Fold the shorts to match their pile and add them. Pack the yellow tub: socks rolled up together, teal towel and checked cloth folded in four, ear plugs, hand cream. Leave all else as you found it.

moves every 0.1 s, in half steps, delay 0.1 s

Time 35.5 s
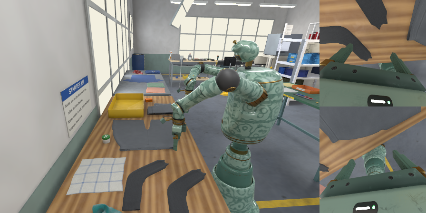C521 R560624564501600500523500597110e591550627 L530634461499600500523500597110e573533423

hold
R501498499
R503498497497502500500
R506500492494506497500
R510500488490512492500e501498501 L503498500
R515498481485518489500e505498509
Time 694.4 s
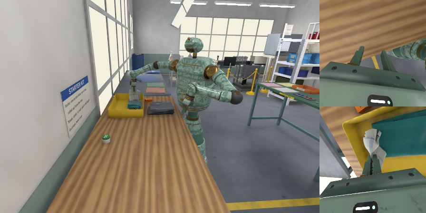C521 R429641744498597525509526404004e494565756 L551629559475596512544500590050e632584526

hold
hold
hold
hold
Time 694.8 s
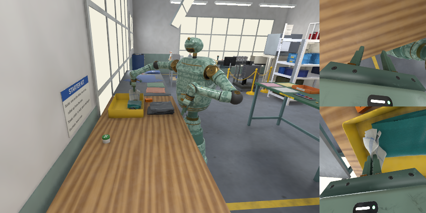C521 R429641744498597525509525404004e494565756 L551629559475596512544500590050e632584526

hold
hold
hold
hold
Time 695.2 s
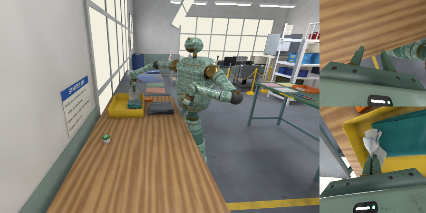C521 R429641744498597525509525404004e494565756 L551629559475596512544500590050e632584526

hold
hold
hold
hold
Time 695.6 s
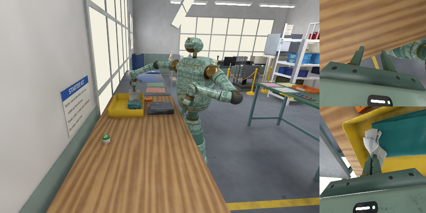C521 R429641744498597525509525404004e494565756 L551629559475596512544500590050e632584526

hold
R502504493504500502500
R504508483507502502500
R504510478508502500500
R502510479508500500500
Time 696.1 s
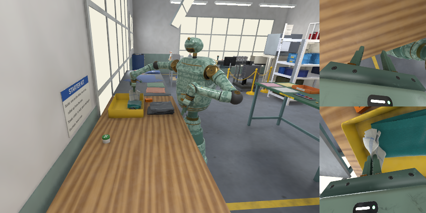C521 R430642743497596528508528404004e494565755 L551629559475596512544500590050e632584526

R502512479508500500500
R502512476508500500500
R504510475508500500500
R503510473507500502500
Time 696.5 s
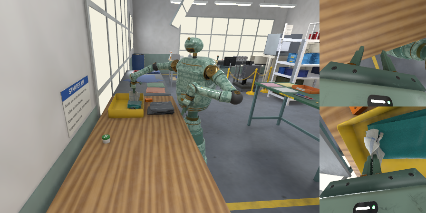C521 R430645738497594534508534406004e492569752 L551629559475596512544500590050e632584526

R504512472507500502500
R504512472508500500500
R503510470508500500500
R503510470508500500500
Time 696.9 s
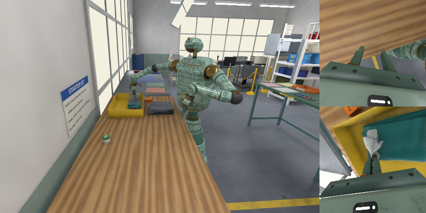C521 R431647732496592539508539408004e489573749 L551629559475596512544500590050e632584526

R503512470508500500500
R503514473507500502500
R502514476506500500500
R502516479507500499500
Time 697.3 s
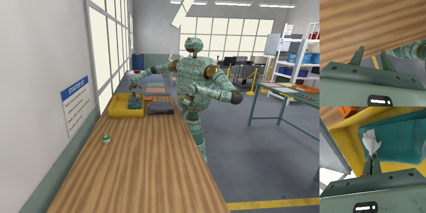C521 R431650725496590544508544411004e487577744 L551629559475596512544500590050e632584526

R502516479508500500500
R502518482507500502500
R504518483507500502500
R502520485506500500500
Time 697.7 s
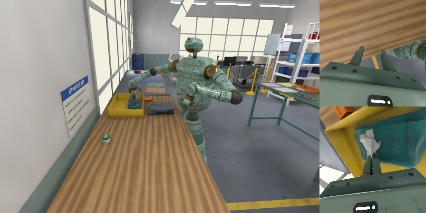C521 R432654721496587549507549413004e485581740 L551629559475596512544500590050e632584526

R501520486506500500500
R502518487506500500500
R502510493
hold
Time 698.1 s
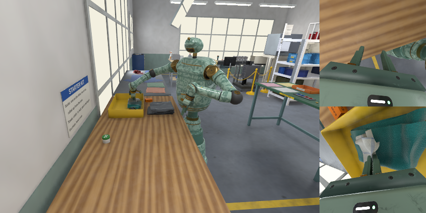C521 R432658717495585553507553415004e483585735 L551629559475596512544500590050e632584526

hold
hold
R500502497
R500506494503500500500
R502506493
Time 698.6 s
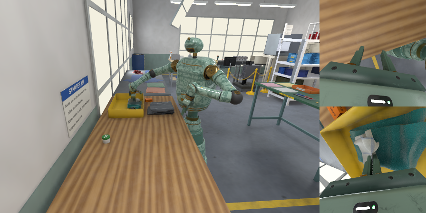C521 R432659717495585553507553416004e483586735 L551629559475596512544500590050e632584526

R502506493503500500500
R502508493503500500500
R502508493503500500500
R500508494
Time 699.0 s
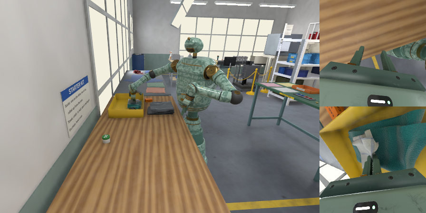C521 R432661715495584555507555417004e483587732 L551629559475596512544500590050e632584526

R500508494503498500500
R502508496
R502508496504500502500
R502510496
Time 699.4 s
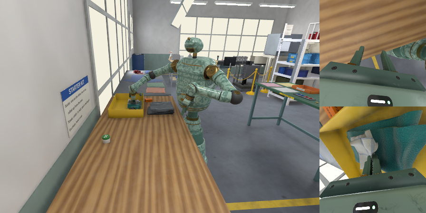C521 R432663714495583556508556418004e483589730 L551629559475596512544500590050e632584526

R500510494503500500500
R502510496
R500508497503500500500
R500508497
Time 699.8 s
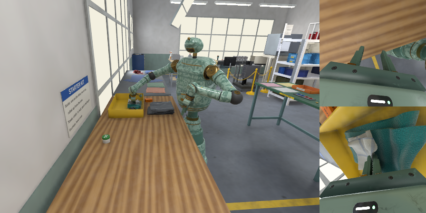C521 R432665713495582558507558419004e482590728 L551629559475596512544500590050e632584526

R502510496503500500500
R503510497
R501510499503500500500
R500510497
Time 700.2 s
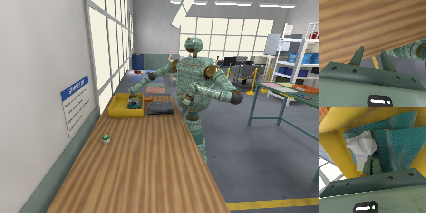C521 R433667712495580559507559420004e482592726 L551629559475596512544500590050e632584526

hold
hold
hold
R501500501501500501514
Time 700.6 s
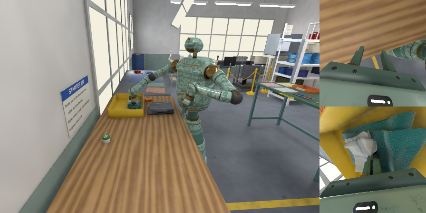C521 R433668712495580560507560420004e482593725 L551629559475596512544500590050e632584526

R500498500501500501513
hold
R500496500500500500507
hold
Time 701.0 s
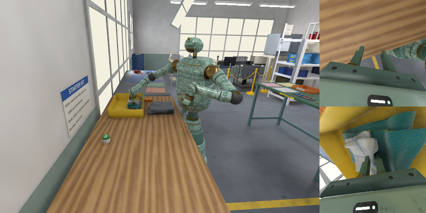C521 R432668712494580560507561421017e482593725 L551629559475596512544500590050e632584526

R500498500
R501498499
hold
hold
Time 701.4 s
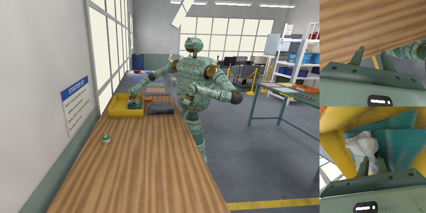C521 R433668712494580560507561421024e482593725 L551629559475596512544500590050e632584526

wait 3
R501488489497500500503
R502476476496500498506
R503468473496500498500
R502468479494500500503
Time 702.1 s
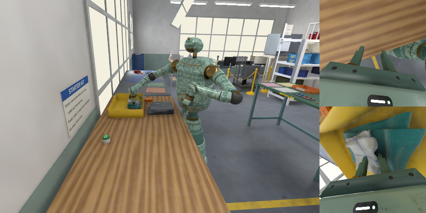C521 R433665709495581559507559420030e482592725 L551629559475596512544500590050e632584526

R502466487494500500500
R500464494492500500505
R500460500487500498500
R501458501485500498505
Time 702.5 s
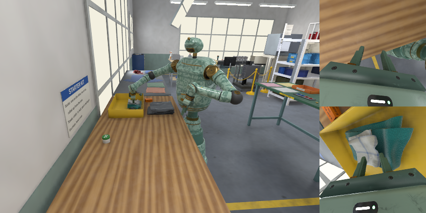C521 R433658706494583555508555417038e481588728 L551629559475596512544500590050e632584526

R501456504482500498500
R500456506482500498505
R500456508482500498500
R500456508482500498505
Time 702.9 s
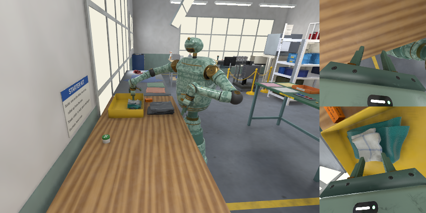C521 R433649707496590544508544411048e482582735 L551629559475596512544500590050e632584526

R502458511482500498500
R501460513485500498504
R504462516486500499500
R506464519486502499504
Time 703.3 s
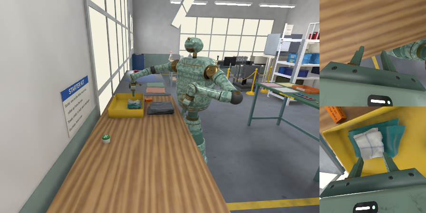C521 R433640709497595531509532406057e485576743 L551629559475596512544500590050e632584526

R510466523487502498500
R512468527487500498504
R512472527487500498500
R514472528487500498503
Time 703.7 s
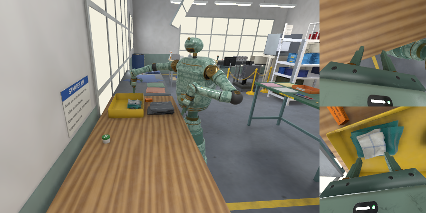C521 R435632714498598522509522403065e489569750 L551629559475596512544500590050e632584526

R514474528489500499500
R514476530490500498504
R514478530490500498500
R514480528490500498500
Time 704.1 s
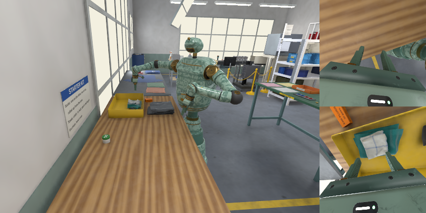C521 R438627720499599513509513401072e495561757 L551629559475596512544500590050e632584526

R509488519493500498500
R504496507497500500500
hold
hold
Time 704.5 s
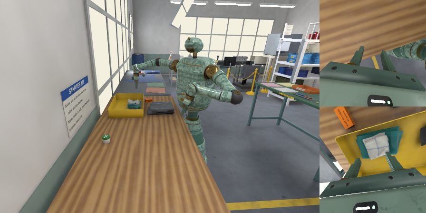C521 R439624724499600508509508401072e499557760 L551629559475596512544500590050e632584526

R516500515498498504504
R533502530495496507500
R541504539495494507500
R541506539495494507500e548456523
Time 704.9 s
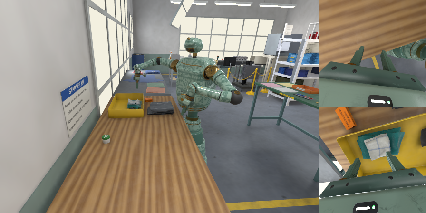C521 R443625727496600507510507401076e503552763 L551629559475596512544500590050e632584526

R539508537494496508500e553462522
R539510537494496508500
R541514539495494510500
R541516539494494511503
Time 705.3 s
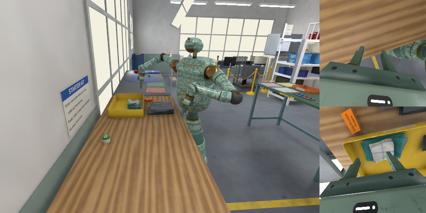C521 R451626735490599503513504401076e514543767 L551630559475596512544500590050e632584526

R542518537492494510500
R539518537494494511504
R538522536495494510500
R538524536497494508500
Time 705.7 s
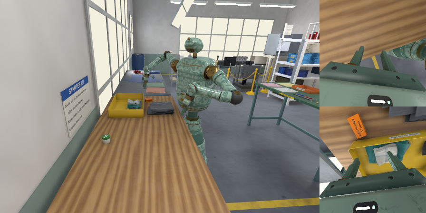C521 R460630744482598498518501402080e525537770 L551629559475596512544500590050e632584526

R537528534497494508500
R533532533497496508500
R530538530497496508504e527512508
R528540528500496508500
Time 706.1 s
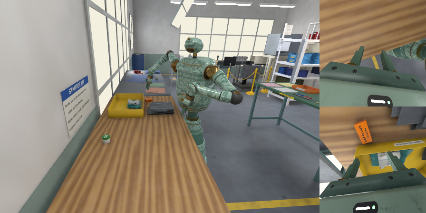C521 R468637751476597494522500402080e533536772 L551629559475596512544500590050e632584526

R527542527500496508500
R524542524498496507500
R522542521498496507500
R520540519498496507500e505522506
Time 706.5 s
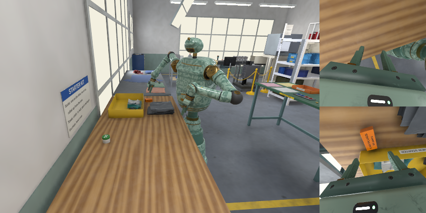C521 R474646757470595492525500403084e536539773 L551629559475596512544500590050e632584526

R514524512498498504503e507516505
hold
R501500501501500499497
hold
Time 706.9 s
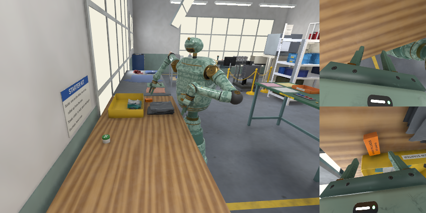C521 R477652760467594491527500404087e537542774 L551629559475596512544500590050e632584526

hold
hold
hold
R497514497
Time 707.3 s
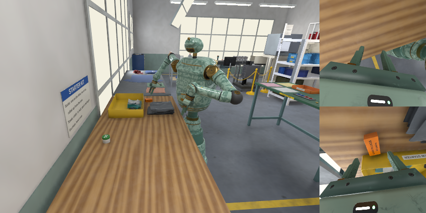C521 R476652760468594491527500404082e537542774 L551629559475596512544500590050e632584526

R493532495499500501496
R489540497
R489542497500502500500e462526497
R489544497e461526495
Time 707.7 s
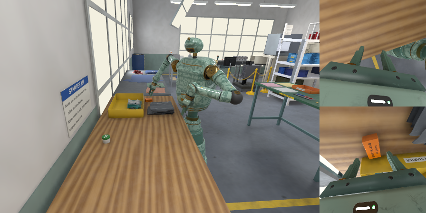C521 R475659759467594491527500404078e533546774 L551629559475596512544500590050e632584526

R490544495500500500496e466530496
R490544495e472532496
R490542498500502500500e473534495
R492540497
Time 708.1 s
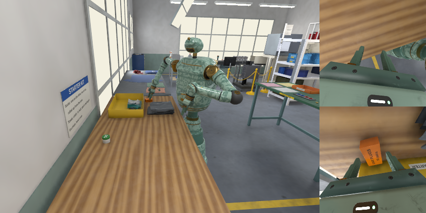C521 R473669758467594491527500404074e525553773 L551629559475596512544500590050e632584526

R492534497
R496518498
R500504500500500500503
R501500501
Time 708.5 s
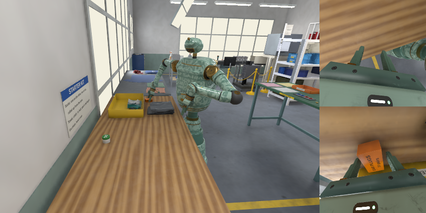C521 R471675758467594491526500403074e521559772 L551629559475596512544500590050e632584526

R501500501500500500495
hold
hold
R500498500500500500496
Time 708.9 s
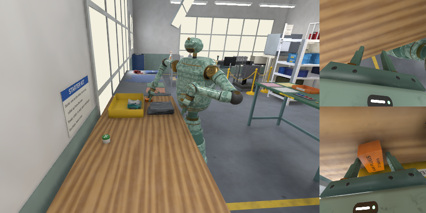C521 R471675758467594491526500403072e521559772 L551629559475596512544500590050e632584526

hold
R500500500500500500496
hold
R500500500500500500496
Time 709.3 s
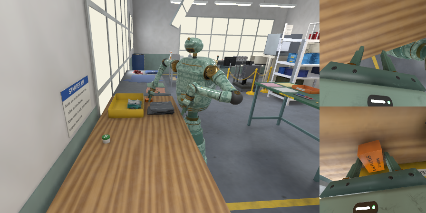C521 R471675758467594491526500403064e521558772 L551629559475596512544500590050e632584526

hold
R501498499500500500496
hold
R500500500500500500496
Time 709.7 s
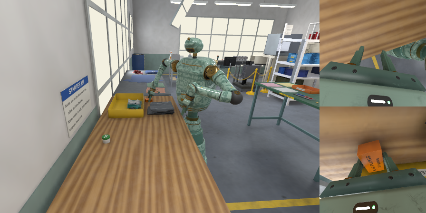C521 R471674758467594491526500403056e521558772 L551629559475596512544500590050e632584526

hold
R500500500500500500496
hold
R500498500500500500496
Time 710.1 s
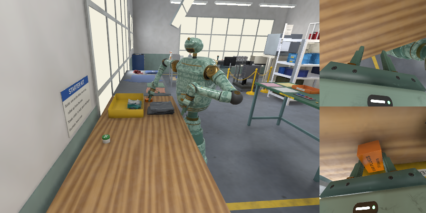C521 R471675758467594491526500403050e521559772 L551629559475596512544500590050e632584526

hold
R500500500500500500496
hold
hold
R510470502500500500505
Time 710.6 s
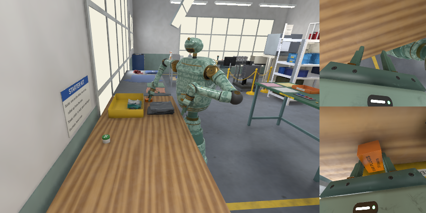C521 R471675758467594491526500403049e521559772 L551629559475596512544500590050e632584526

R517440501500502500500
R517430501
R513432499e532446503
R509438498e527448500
